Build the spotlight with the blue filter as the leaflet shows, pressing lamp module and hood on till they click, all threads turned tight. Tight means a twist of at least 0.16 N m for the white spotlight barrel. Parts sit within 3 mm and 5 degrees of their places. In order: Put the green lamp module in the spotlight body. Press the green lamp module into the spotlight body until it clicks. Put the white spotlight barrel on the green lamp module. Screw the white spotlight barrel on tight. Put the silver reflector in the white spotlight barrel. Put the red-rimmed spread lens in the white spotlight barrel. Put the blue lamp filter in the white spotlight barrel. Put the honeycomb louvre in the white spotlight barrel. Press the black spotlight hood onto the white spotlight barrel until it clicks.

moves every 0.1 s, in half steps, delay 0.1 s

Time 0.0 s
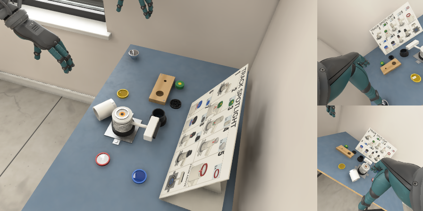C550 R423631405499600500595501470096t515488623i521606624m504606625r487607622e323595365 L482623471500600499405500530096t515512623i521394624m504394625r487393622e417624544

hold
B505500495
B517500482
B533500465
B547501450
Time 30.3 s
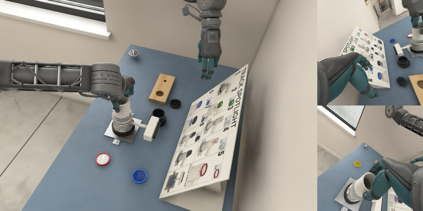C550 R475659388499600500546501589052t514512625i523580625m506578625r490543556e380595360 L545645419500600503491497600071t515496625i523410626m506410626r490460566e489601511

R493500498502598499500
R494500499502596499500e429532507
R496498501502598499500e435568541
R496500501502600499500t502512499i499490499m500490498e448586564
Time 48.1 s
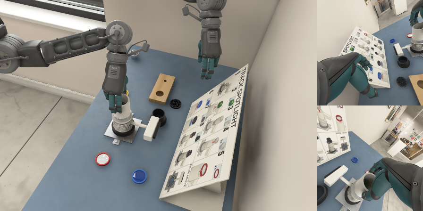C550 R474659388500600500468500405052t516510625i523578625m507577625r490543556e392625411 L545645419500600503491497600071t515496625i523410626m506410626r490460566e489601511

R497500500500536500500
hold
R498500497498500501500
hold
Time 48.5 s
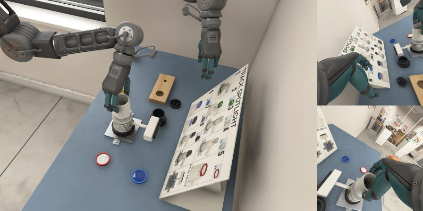C550 R474659388500600500453501412052t516511624i524579625m506578625r490543556e396624420 L545645419500600503491497600071t515496625i523410626m506410626r490460566e489601511

hold
R499500498500500500500
hold
hold
hold
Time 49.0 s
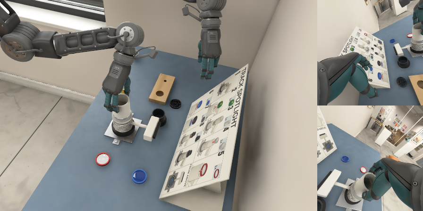C550 R474659388500600500452500412053t516511625i524579625m506578625r490543556e397624420 L545645419500600503491497600071t515496625i523410626m506410626r490460566e489601511

Rt500512499i499496500m500495499
Rt500503500i500499500m500499500
Rt500499500i500501500m500501500
Rt500497500i500503500m500503500
Rt500495500i500506500m500507500
R500500500t499494500i500508500m500509500r500498505
Rt499496500r500497506
Rt500499500r500497507
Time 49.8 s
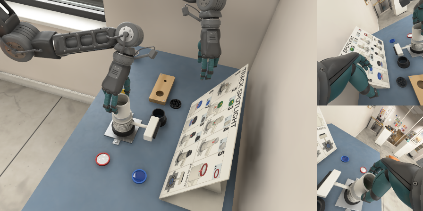C550 R474659388500600500453500412067t515504625i524587625m506587625r490542559e397624419 L545645419500600503491497600071t515496625i523410626m506410626r490460566e489601511

R502500499500488500500t500501500r500499505
R502498496499448498500r500500504e456512435
R499498498499410498500t500501500e421516397
R495500497498390501500
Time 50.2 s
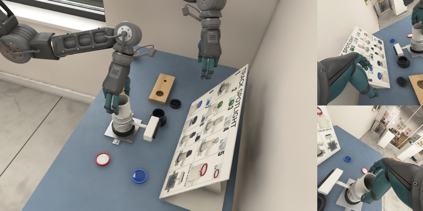C550 R475659388501600500475500403069t515505625i524588625m506588625r490540565e388626409 L545645420500600503491497600071t515496625i523410626m506410626r490460566e489601511

R497502502501386502500
R501500504500384500500
R501498502500384500500
R500498500500384500500
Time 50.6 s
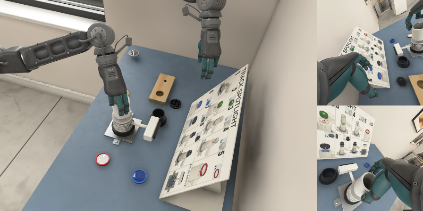C550 R474659388499600500552500415068t515505625i524588625m506588625r490540566e371625392 L545645419500600503491497600071t515496625i523410626m506410626r490460566e489601511

R500498503502384499500
R500498503502384499500
R500498500502386499500
R502498499502392499500
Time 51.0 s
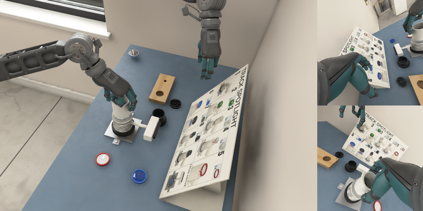C550 R474660388499600499598501480068t515505625i524588625m506588625r490540566e362615374 L545645419500600503491497600071t515496625i523410626m506410626r490460566e489601511

R502498499502398499500
R503498500502400499500
R503498500502400499500e551446457
R503498500503398500500
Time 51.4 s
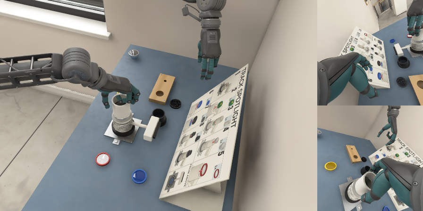C550 R474660388499600499586501551068t515505625i524588625m506588625r490540566e368604363 L545645419500600503491497600071t515496625i523410626m506410626r490460566e489601511

R502498496501396502500
R501498502503392500500
R501498504502388499500
R501498502500384500500
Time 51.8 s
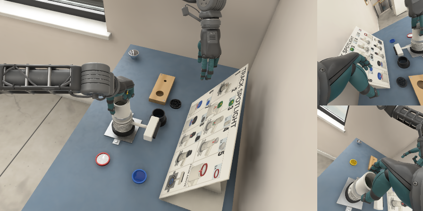C550 R474660388500600499538501592068t515505625i524588625m506588625r490540566e380601363 L545645419500600503491497600071t515496625i523410626m506410626r490460566e489601511

R501500502498384501500
R502498503498384501500
R501498502498386501500e596460544
R501498502498386501500
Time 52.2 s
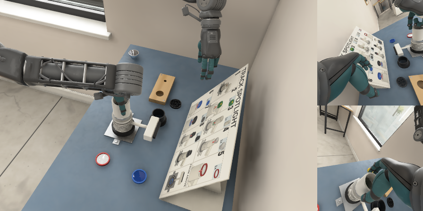C550 R474659388501600500450500586068t515505625i524588625m506588625r490540566e406593373 L545645419500600503491497600071t515496625i523410626m506410626r490460566e489601511

R501498502497384502500e568456538
R500500503497404502500e551456523
R500498500498448501500
hold
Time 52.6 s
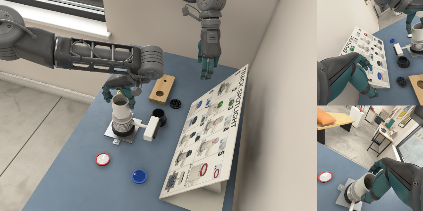C550 R474659388500600500405500532068t515505625i524588625m506588625r490540566e416586377 L545645419500600503491497600071t515496625i523410626m506410626r490460566e489601511

hold
hold
hold
Rt500504500i500495500m500495500
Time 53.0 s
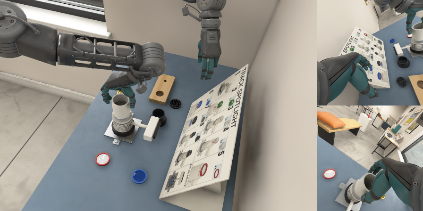C550 R474659388500600500405500530068t515505625i524588625m506588625r490540566e416586377 L545645419500600503491497600071t515496625i523410626m506410626r490460566e489601511

Rt500511500i500488500m500488500
Rt500511500
Rt500503500i500495500m500495500
Rt500502500i499499500m500499500
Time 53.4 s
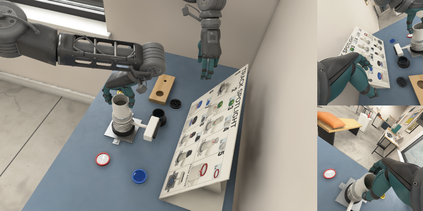C550 R474659388500600500405500530054t515510625i524579625m506580625r490540566e416586377 L545645419500600503491497600071t515496625i523410626m506410626r490460566e489601511

Rt500513499i499494500m500494499r500500498
Rt501524497i499490499m500490498r500500497
Rt501527495i499488498m500488497r500500497
R500500500500504500500t502528495i499486498m500486497r500500497
R500500500500538500500r500500497
R500500500500578500500r500500497
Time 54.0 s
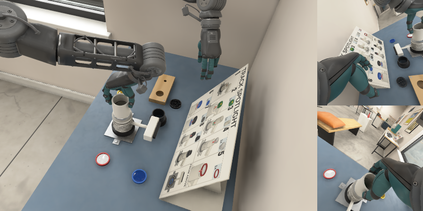C550 R474659388500600500406500533051t515512625i524578625m506579625r490540562e415586377 L545645419500600503491497600071t515496625i523410626m506410626r490460566e489601511

R499500498500602500500r500501497
R499500498502608499500e436524451
R499500498502608499500m500486496r500501498
R500500497502608499500
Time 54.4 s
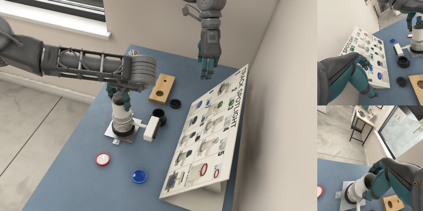C550 R474659388500600500451500587051t515512625i524578626m506579625r490541558e402591369 L545645419500600503491497600071t515496625i523410626m506410626r490460566e489601511

R500500497502608499500r500501498e404522453
R499500496502608499500
R499500496502608499500
R498500497500608500500
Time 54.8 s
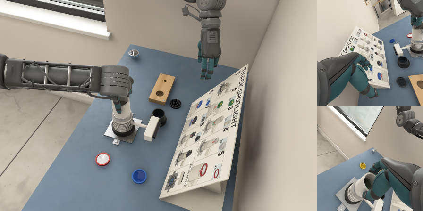C550 R474659388500600500516500599051t515512625i525578626m507579625r490542556e388594362 L545645419500600503491497600071t515496625i523410626m506410626r490460566e489601511

R498500497500604500500
R498498497502600499500e424516494
R498498497500596497500e431548522
R498498497500596497500t504526495i498485497m499484496r500501500e440578553
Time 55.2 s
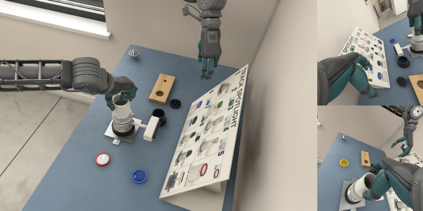C550 R474660388499600500583501555051t514513624i525578626m507580625r490542556e367600360 L545645419500600503491497600071t515496625i523410626m506410626r490460566e489601511

R498498497499600498500e456580563
R496498495500604500500
R496498495499604498500
R496498495497606500500
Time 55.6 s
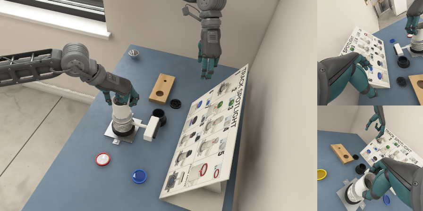C550 R475660388499600501599501488051t517513624i525579626m506580626r490543556e362615373 L545645419500600503491497600071t515496625i523410626m506410626r490460566e489601511

R498498497498608501500
R498498497498610501500
R496498498497600500500
R496498498497582500500t498526495m500485496
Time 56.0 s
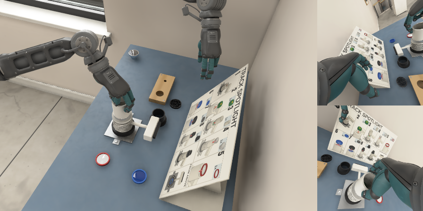C550 R474660388500600501563501423051t519513625i525579626m506579625r490543556e371625391 L545645419500600503491497600071t515496625i523410626m506410626r490460566e489601511

R496498498498566501500
R496498498500560503500e549500530
R496498498500552503500
R496498498498536501500t504526495
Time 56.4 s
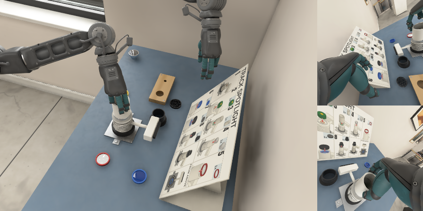C550 R475660388501600501521501402051t514513624i526578625m507579625r490543556e381626399 L545645420500600503491497600071t515496625i523410626m506410626r490460566e489601511

R496498498498526501500
R495498497498522501500t507525496i496487498m499486496
R496498498500520503500t507524496
R499500498500496500500t509524496m499487497
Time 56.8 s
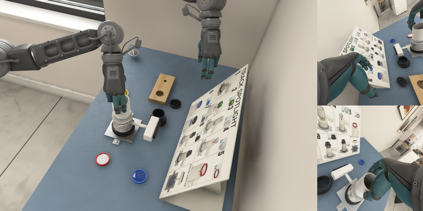C550 R475660388501600500503500400051t512512624i526578625m507579625r490543556e384626402 L545645419500600503491497600071t515496625i523410626m506410626r490460566e489601511

Rt510524496
hold
hold
hold
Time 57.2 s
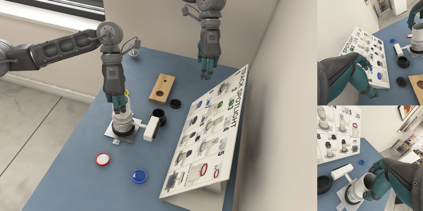C550 R475660388501600500508500400051t513512624i525578625m506578625r490543556e383626401 L545645419500600503491497600071t515496625i523410626m506410626r490460566e489601511

Rt506516498i498492499m500493498
R500498500500502503500t501504500i499498500m500498500
Rt500499500i500502500m500501500
Rt500497500i500504500m500504500
Rt501495500i500507500m500507500r500500501
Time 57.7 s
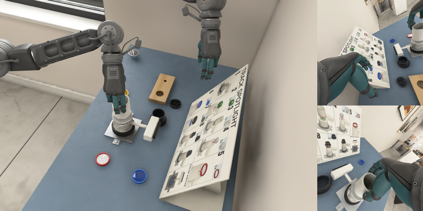C550 R475660388500600500507500400055t513510624i525579626m506579625r490543556e383626401 L545645419500600503491497600071t515496625i523410626m506410626r490460566e489601511

R501498502t502490500i499512500m500512500r500498505
Rt501494500i499509500m500509500r500497506
R500498500500496500500t501498500i499504500r500498507
R500498500500474500500m500501500
